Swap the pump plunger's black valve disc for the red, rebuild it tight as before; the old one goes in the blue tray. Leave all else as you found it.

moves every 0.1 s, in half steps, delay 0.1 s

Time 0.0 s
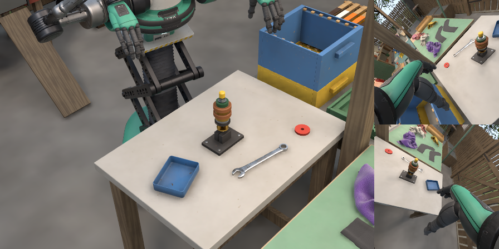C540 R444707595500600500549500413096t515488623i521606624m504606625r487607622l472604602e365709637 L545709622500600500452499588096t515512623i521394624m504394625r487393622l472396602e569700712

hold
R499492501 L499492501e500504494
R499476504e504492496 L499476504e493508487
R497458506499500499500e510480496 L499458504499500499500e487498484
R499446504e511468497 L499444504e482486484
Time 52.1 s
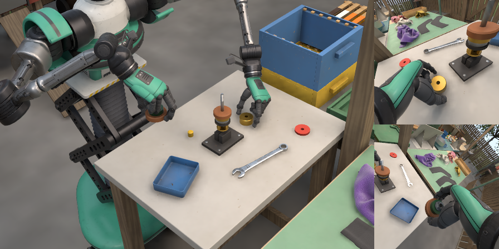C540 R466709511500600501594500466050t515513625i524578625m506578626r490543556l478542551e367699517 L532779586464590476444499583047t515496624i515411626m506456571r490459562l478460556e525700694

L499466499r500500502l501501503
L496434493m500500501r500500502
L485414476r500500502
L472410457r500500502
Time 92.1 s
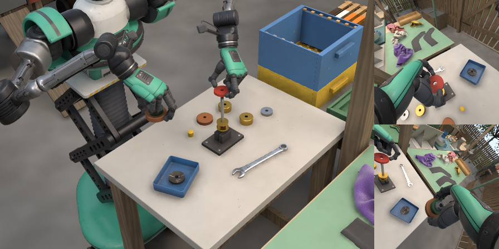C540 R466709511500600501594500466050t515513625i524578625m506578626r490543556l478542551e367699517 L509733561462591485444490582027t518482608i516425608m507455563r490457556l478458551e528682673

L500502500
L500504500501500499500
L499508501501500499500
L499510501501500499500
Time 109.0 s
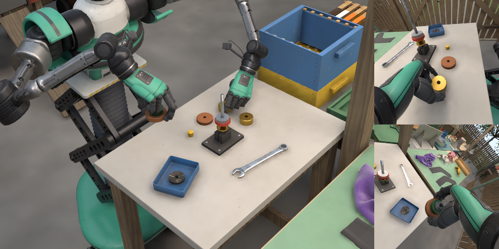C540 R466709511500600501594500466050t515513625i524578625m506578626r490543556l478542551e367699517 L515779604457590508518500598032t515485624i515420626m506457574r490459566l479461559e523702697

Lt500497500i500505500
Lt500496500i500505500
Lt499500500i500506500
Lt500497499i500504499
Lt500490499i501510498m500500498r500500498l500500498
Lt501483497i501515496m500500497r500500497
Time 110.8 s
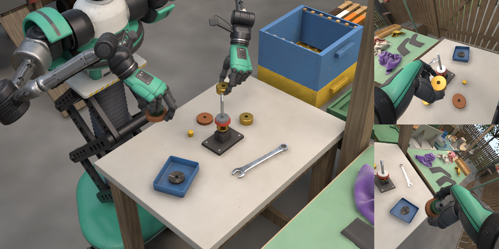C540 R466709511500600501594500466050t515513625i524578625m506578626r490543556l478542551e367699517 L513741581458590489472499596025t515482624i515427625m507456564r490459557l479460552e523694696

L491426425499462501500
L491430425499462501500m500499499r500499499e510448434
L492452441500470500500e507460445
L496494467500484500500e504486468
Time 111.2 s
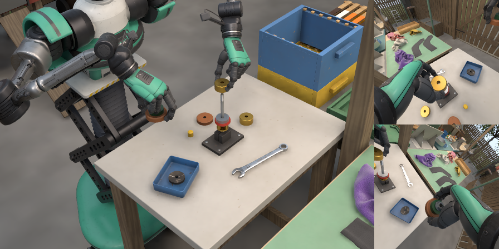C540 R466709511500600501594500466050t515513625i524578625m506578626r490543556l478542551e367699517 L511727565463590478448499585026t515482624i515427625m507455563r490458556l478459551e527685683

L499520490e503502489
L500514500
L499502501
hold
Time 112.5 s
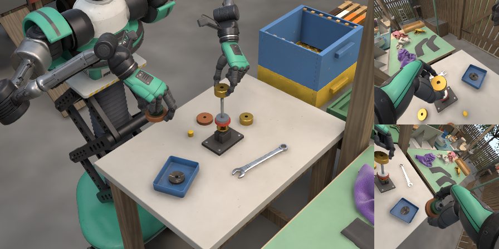C540 R466709511500600501594500466050t515513625i524578625m506578626r490543556l478542551e367699517 L511730562464590476444500583026t515482624i515427625m507455563r490457556l478459551e527684679

L500508503
L499504501
hold
L500500500
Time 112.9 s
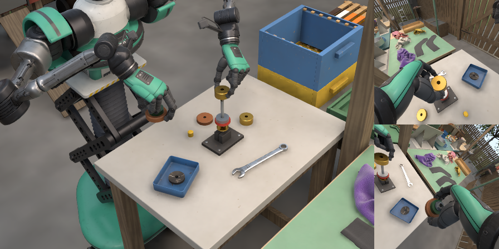C540 R466709511500600501594500466050t515513625i524578625m506578626r490543556l478542551e367699517 L511732562464590475444500583026t515482624i515427625m507455563r490457556l478459551e527684679

hold
hold
hold
L499520501
L499544501
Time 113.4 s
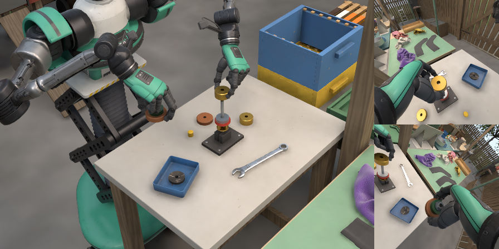C540 R466709511500600501594500466050t515513625i524578625m506578626r490543556l478542551e367699517 L511732562464590475444500583026t515482624i515427625m507455563r490457556l478459551e527684679

L500558500
L500558500
L499558501e503514492
L499556501
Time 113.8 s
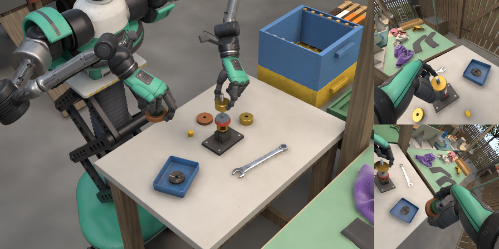C540 R466709511500600501594500466050t515513625i524578625m506578626r490543556l478542551e367699517 L511744562464590475444500583026t515482624i515427625m507455563r490457556l478459551e528688678

L500542500
L500526500
L501512501
L500504503
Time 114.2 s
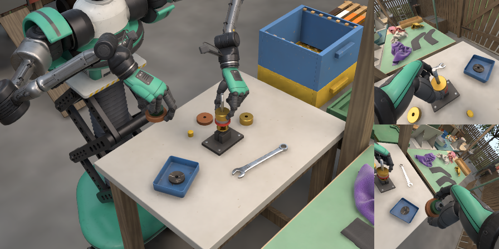C540 R466709511500600501594500466050t515513625i524578625m506578626r490543556l478542551e367699517 L511753562464590475444500583026t515482624i515427625m507455563r490457556l478459551e529691677

hold
hold
L500502500
Lt500482496
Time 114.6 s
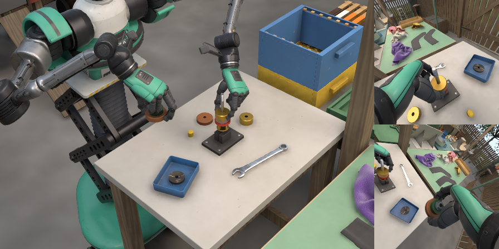C540 R466709511500600501594500466050t515513625i524578625m506578626r490543556l478542551e367699517 L511753562464590475444500583026t516482624i515427625m507455563r490457556l478459551e529691677

Lt500486498i502513498
Lt500495499i501504499
Lt500501500i500499500
Lt500502500
Lt500502500i500499500
Lt500502500i500498500
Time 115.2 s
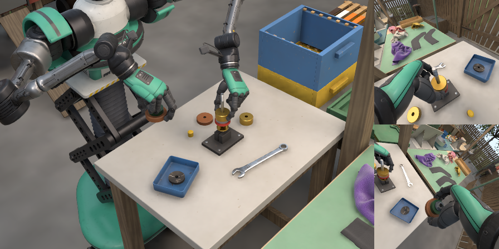C540 R466709511500600501594500466050t515513625i524578625m506578626r490543556l478542551e367699517 L511753562464590475444500583029t516484624i515425625m507455563r490457556l478459551e529691677

Lt500505500i500494500m500501502r500501501l500501501
Lt500510500i500489500m500501505r500503503l501502503
Lt499511500i500488500m500501506r500502506l500502505
Lm500500506r500501504
Lm500500506r500500503l500500502
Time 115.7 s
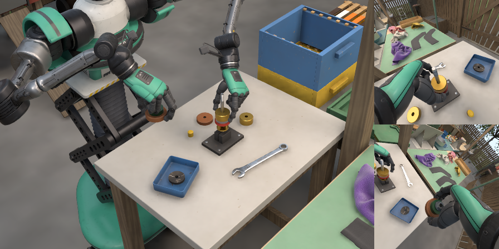C540 R466709511500600501594500466050t515513625i524578625m506578626r490543556l478542551e367699517 L511753562464590475444500583042t516492624i515415626m507456567r490460559l479461554e529691677

Lt500501500m500500505r500500502l501500502
L503496503r500500502
L515484513m500500502r500500502
L531472528r500500502l500500502
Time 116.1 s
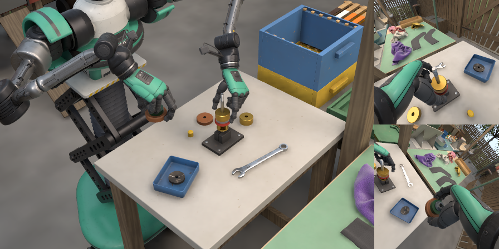C540 R466709511500600501594500466050t515513625i524578625m506578626r490543556l478542551e367699517 L511753562464590475444500583047t515496624i515411625m507456573r490460563l479461557e529691677

L536478551500504500500r500500502
L529494569500508500500r500500502l500500502
L498516578500512500500
L463534573501514499500r500500501
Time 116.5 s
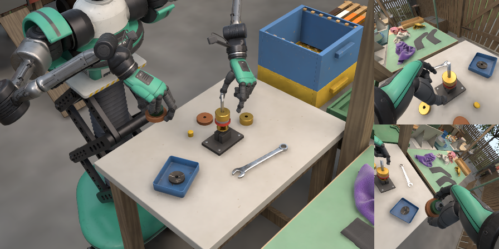C540 R466709511500600501594500466050t515513625i524578625m506578626r490543556l478542551e367699517 L518750572463590476446500584047t515496624i515411625m507456574r490460565l478461559e526692689

L440546565503518500500
L433550555501520501500
L430554541501522501500
L432558528501520501500e500504500
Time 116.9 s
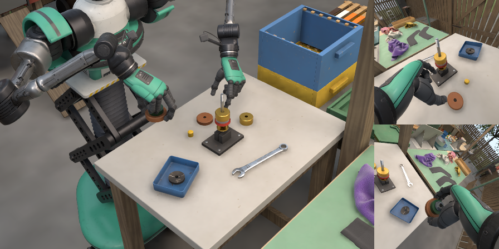C540 R466709511500600501594500466050t515513625i524578625m506578626r490543556l478542551e367699517 L508758586461590481456500590047t515496624i515411625m507456574r490460566l479461560e521697701

L452556514501514501500e507500487
L475548505500508500500e507508484
L489530503
L499512501
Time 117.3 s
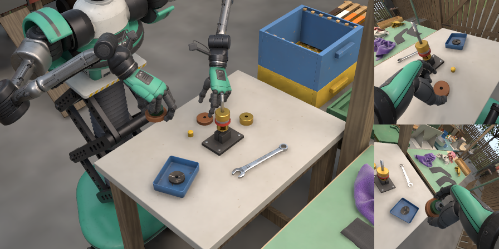C540 R466709511500600501594500466050t515513625i524578625m506578626r490543556l478542551e367699517 L497770590459590486466500594047t515496624i515411625m507456574r490460566l479461560e522699700

hold
hold
hold
L499520499
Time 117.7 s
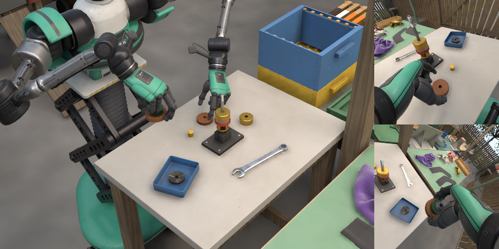C540 R466709511500600501594500466050t515513625i524578625m506578626r490543556l478542551e367699517 L497771591459590486467500594047t515496624i515411625m507456574r490460566l479461560e522699700

L497538500
L499540501
L501530501
L500516500
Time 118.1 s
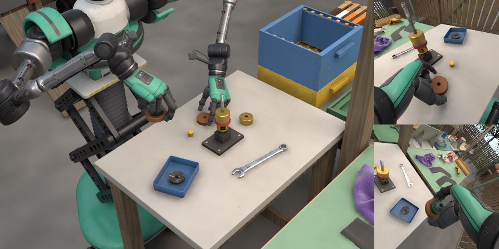C540 R466709511500600501594500466050t515513625i524578625m506578626r490543556l478542551e367699517 L497778590459590486467499594047t515496624i515411625m507456574r490460566l479461560e523701697

L500506500
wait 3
Lt500495500i500505500
hold
Li500505500
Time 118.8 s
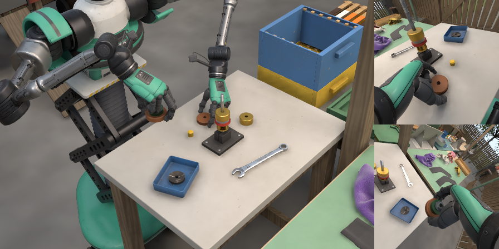C540 R466709511500600501594500466050t515513625i524578625m506578626r490543556l478542551e367699517 L497780590459590486467500594046t515495624i515412625m507456574r490460566l479461560e524701696

Lt500496500i500505500
Lt500496500i500505500
Li500505500
Lt500496500i500505500
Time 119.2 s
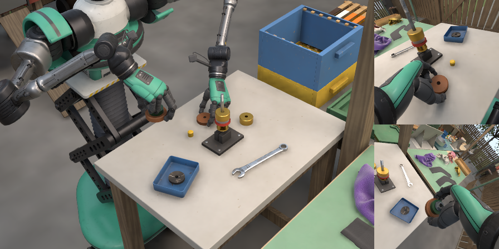C540 R466709511500600501594500466050t515513625i524578625m506578626r490543556l478542551e367699517 L497780590459590486467500594037t515490624i515419625m507456574r490460566l479461560e523701696

Lt499500500i500501500
Lt500493499i500507499m500500499r500500499l500500499
Lt500487498i501513498m500500497r500500497l501500497
Lt501482498i501517497
Li502516498m500500497r500500497
L499494501t501481498i502519497m500500497r500500497l501500497
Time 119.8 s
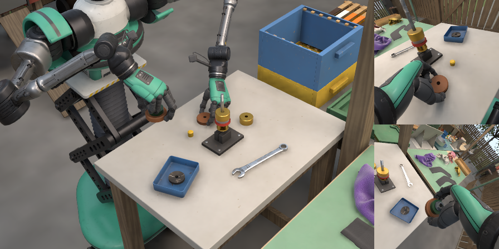C540 R466709511500600501594500466050t515513625i524578625m506578626r490543556l478542551e367699517 L497780590459590486466500594033t515487624i515422625m507456571r490460563l479461557e523701696

L499482501m500500497
L500460500m500500497r500500497
L500438497m500500497r500500497l500500498
L503420492500496500500
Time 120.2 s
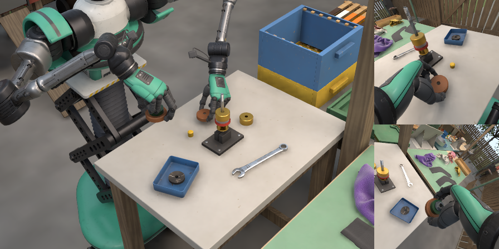C540 R466709511500600501594500466050t515513625i524578625m506578626r490543556l478542551e367699517 L497774590459590486466500594033t515487624i515422625m507456568r490460560l479461554e523700698

L509408483500492500500m500500497r500499498l500499498
L513404476500490500500e501472499
L513404473501490501500e504470490
L511404472501488501500m500499498r499499499l500499499
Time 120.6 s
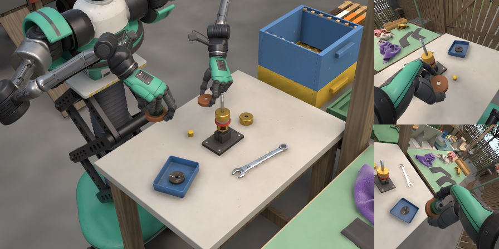C540 R466709511500600501594500466050t515513625i524578625m506578626r490543556l478542551e367699517 L499755586460590483461500592033t515487624i515422625m507456565r491459558l479460552e522696700

L513404473500488500500
L514404472500488500500
L516406468500488500500r500499499l500499499
L522424453500488500500e512458452
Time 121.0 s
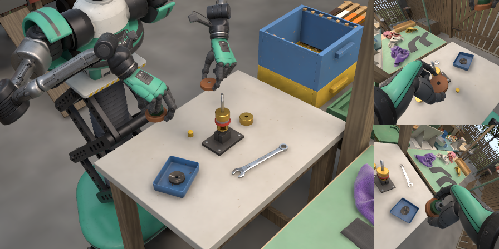C540 R466709511500600501594500466050t515513625i524578625m506578626r490543556l478542551e367699517 L502734580461590480453499588034t515487624i515422625m507455563r490459557l479459552e523691697

L532450432500488500500
L536480425500488500500
L533510431500490500500
L523528455
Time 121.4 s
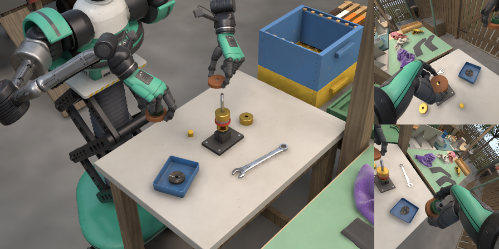C540 R466709511500600501594500466050t515513625i524578625m506578626r490543556l478542551e367699517 L508726566463590478445499584034t515487624i515422625m507455563r490458556l478458551e526683685

L511534480499496499500
L503530497
L500518503
hold
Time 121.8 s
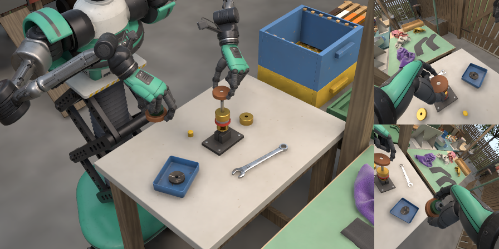C540 R466709511500600501594500466050t515513625i524578625m506578626r490543556l478542551e367699517 L511732562464590477444499583034t515487624i515422625m507455563r490458556l478458551e527684678

hold
hold
L499500501499500499500
L499500501497500497500
L500502500497500497500
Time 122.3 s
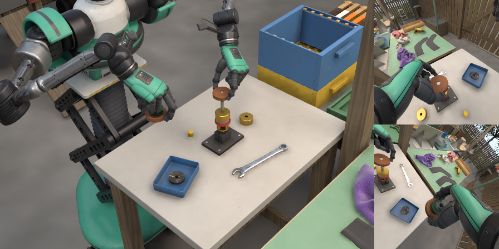C540 R466709511500600501594500466050t515513625i524578625m506578626r490543556l478542551e367699517 L511733562465590476443500582034t515487624i515422625m507455563r490458556l478458551e527684679

L500502500496500499500
L500502500496500499500
L499500501497500497500
L499502501497500497500
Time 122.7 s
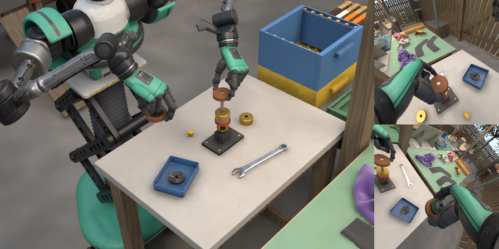C540 R466709511500600501594500466050t515513625i524578625m506578626r490543556l478542551e367699517 L511733562466590473443503582034t515487624i515422625m507455563r490458556l478458551e527685680

L500506500497500497500
L500510500
L500512500
L500510500
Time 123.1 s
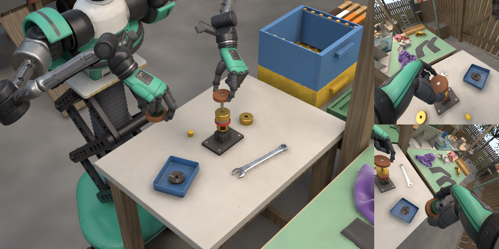C540 R466709511500600501594500466050t515513625i524578625m506578626r490543556l478542551e367699517 L511735562467590472444505582034t515487624i515422625m507455563r490458556l478458551e527685680

hold
hold
hold
L499524501e500502497
L499548501e500508494
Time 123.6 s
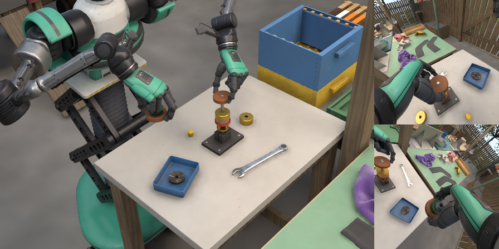C540 R466709511500600501594500466050t515513625i524578625m506578626r490543556l478542551e367699517 L511736562467590472444505582034t515487624i515422625m507455563r490458556l478458551e528686680

L500560500
L500560500
L499548501
L499530501
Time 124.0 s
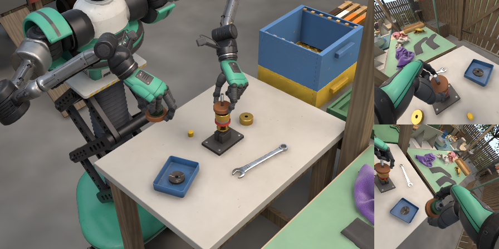C540 R466709511500600501594500466050t515513625i524578625m506578626r490543556l478542551e367699517 L511747562467590472444505582034t515487624i515422625m507455563r490458556l478458551e528689678

L500514500
L500508500
hold
hold
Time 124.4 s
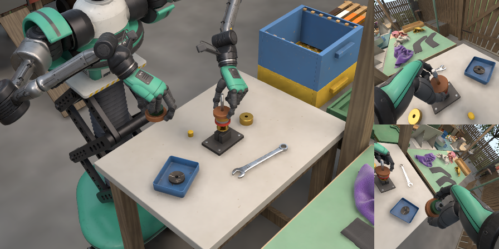C540 R466708511500600500594500466050t515513625i524578625m506578626r490543556l478542551e367699517 L511751562467590472444505582034t516487624i515422625m507455563r490458556l478458551e529691678

Lt501486498i501513498r500499499
Lt500495500i500504500r500499500
Lt500501500i500499500r500501500
Lt499501500i500499500r500501500
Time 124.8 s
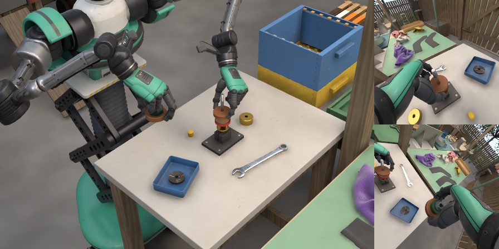C540 R466709511500600501594500466050t515513625i524578625m506578626r490543556l478542551e367699517 L511751562467590472444505582034t516488624i515422625m507455563r490457556l478458551e529691678

Lt499502500i500498500
Lt499502500i500498500
Lt500505500i501494500m500501502r500500502l500501501
Lt500506500i500493500m500501505r500501504
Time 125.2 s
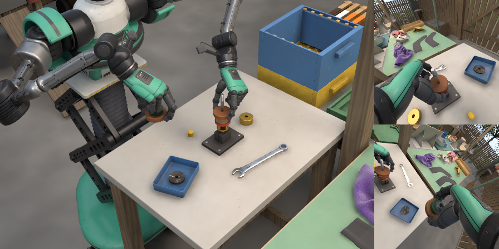C540 R466709511500600501594500466050t515513625i524578625m506578626r490543556l478542551e367699517 L511752562467590472444505582039t515491624i515419625m507455563r490458556l478458551e529691678

Lt500503500i500494500m500502507r499499505l500501504
Lm500501507r500501506l500501503
L503496503m500500506l501501506
L515482516r500501504
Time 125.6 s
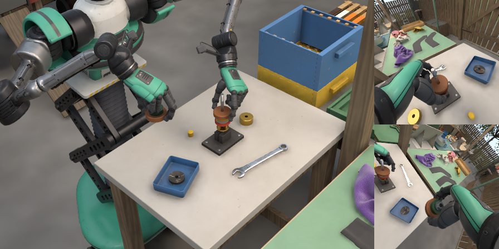C540 R466709511500600501594500466050t515513625i524578625m506578626r490543556l478542551e367699517 L511752562467590472444505582045t515495624i515412625m507457571r490459562l478460554e529691678

L534472531m500500503l501501504
L551482551r500500502l500500502
L562504565501500501500e483506565
L559534568503500503500l500500501
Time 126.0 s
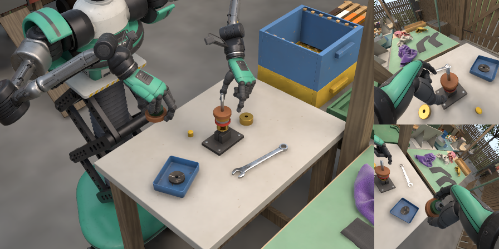C540 R466709511500600501594500466050t515513625i524578625m506578626r490543556l478542551e367699517 L519748570467590472443505582045t515494624i515412625m507457574r490460565l479461559e527691686

L552558561504500504500
L543572558507500504500
L538572553506500503500
L525564537503500503500
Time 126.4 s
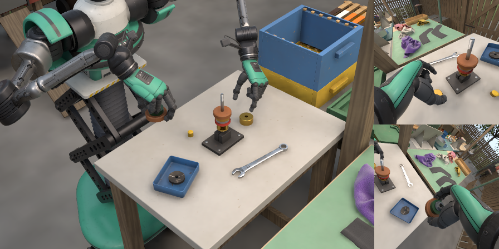C540 R466709511500600501594500466050t515513625i524578625m506578626r490543556l478542551e367699517 L530761583465590475443501582045t515494624i515412625m507457574r490460566l479461560e524695696

L514554520
L506532509
L501512501
hold
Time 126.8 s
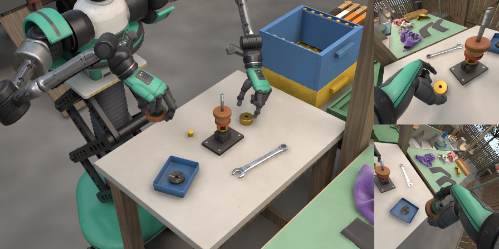C540 R466709511500600501594500466050t515513625i524578625m506578626r490543556l478542551e367699517 L533770587464590476443500582045t515494624i515412625m507457574r490460566l479461560e523698697

hold
hold
hold
L500520500t500498500i500503500
L497538500t500497500i500504500
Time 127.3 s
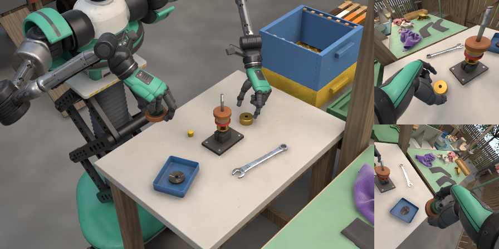C540 R466709511500600501594500466050t515513625i524578625m506578626r490543556l478542551e367699517 L533770586464590476443500582045t515494624i515412625m507457574r490460566l479461560e523698697

L497540500t500491500i501510500m500500498r500500498l500500498
L500530500500500500500t500499500i500501500m500499500r500500501l501500500
L501518501t499500500r500500501
Lt500503500r500500501l500500501
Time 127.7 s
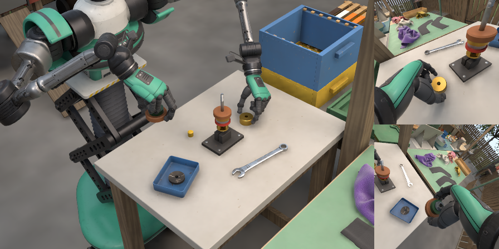C540 R466709511500600501594500466050t515513625i524578625m506578626r490543556l478542551e367699517 L532778586464590476443499582035t515489624i515420625m507457573r490460565l479461559e524699695

Lt500501500
L500500500i500499500
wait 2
Lt500497500i500503500
Lt500495500i500505500
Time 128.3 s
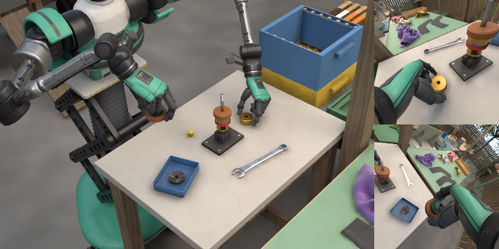C540 R466709511500600501594500466050t515513625i524578625m506578626r490543556l478542551e367699517 L532779586464590476443499582041t515491624i515415625m507456574r490460566l478461560e524700694

Li500505500
Lt500496500i500505500
Lt500497500i500505500
Lt500497500i500505500
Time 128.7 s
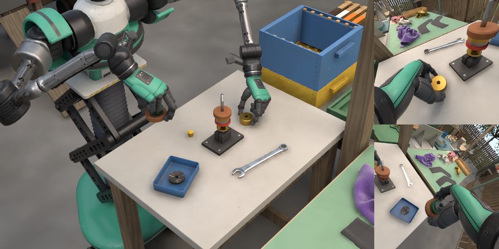C540 R466709511500600501594500466050t515513625i524578625m506578626r490543556l478542551e367699517 L532779586464590476443499582032t515486624i515421625m507456574r490460566l478461560e524700694

Rt502519497 Lt500496500i500505500
Lt500496500i500505500
Lt500496500i500501500
Li500504499
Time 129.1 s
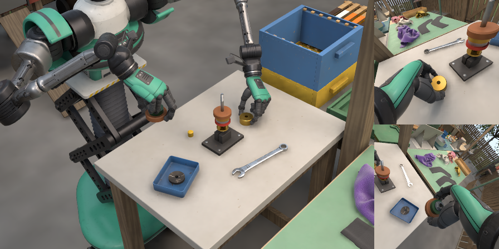C540 R466709511500600501594500466050t516513625i524578626m506578626r490543556l478542551e367699517 L532779586464590476443499582028t515484625i515425626m507456574r490460566l478461560e524700694

Lt500490498i501511498m500501497r500500498l501500498
Lt501484497i502517496m500500497r500500497
L500496500t501483497i502517497m500500497l501499497e500492500
L499484501t501482497i502518496m500500497r500500497
